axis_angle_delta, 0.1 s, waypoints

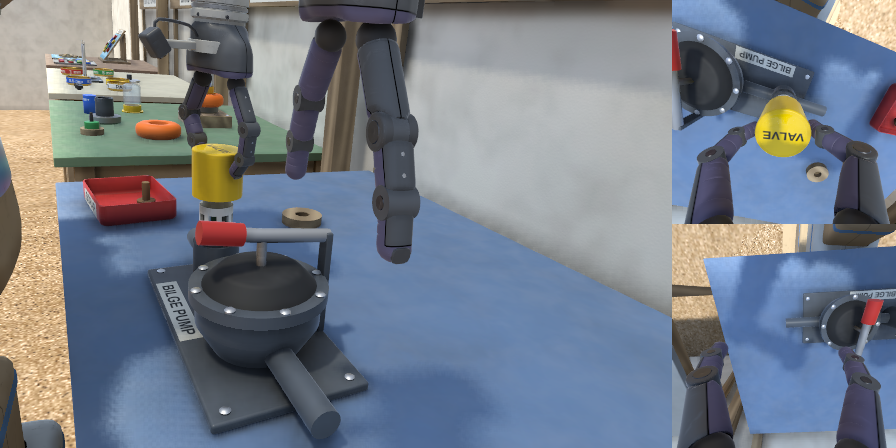R 335 -227 220, 0 0 -100, 0 100 0, 126, tips 0 -74 146, 0 74 147. L 321 78 165, 0 0 -100, -44 90 0, 51, tips 0 33 145, 0 -34 146. Base. Camera 210 -495 305, 40 85 -34, 91 -39 10

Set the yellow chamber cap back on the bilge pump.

right position: -0.1 0.0 0.0; rotation: -0.26 -0.97 0.01 0.1
left position: 0.0 0.0 -3.8; rotation: -0.35 0.91 -0.22 0.1; gripper: 3.6; thumb: 0.0 -3.6 -1.5; index: 0.0 5.2 -2.6
base: 0.0 0.0 0.0
